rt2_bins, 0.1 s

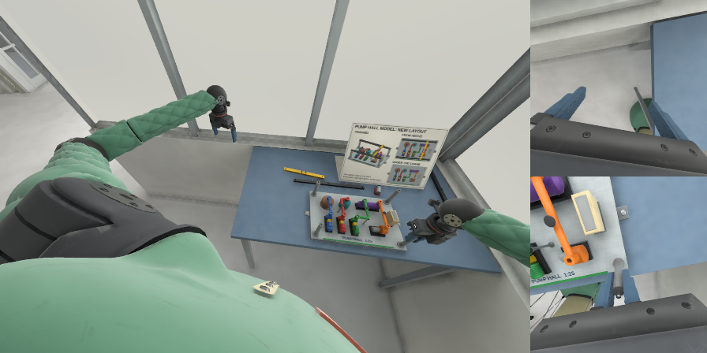R 601 -319 88, 0 1 -100, 39 -92 -1, 15. L 658 589 169, 0 0 -100, 0 -100 0, 110. Base. Camera 127 40 753, 54 31 -78, 50 -86 0

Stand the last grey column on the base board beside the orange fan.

0 128 128 128 128 128 128 195 128 128 128 128 128 128 0 128 128 128
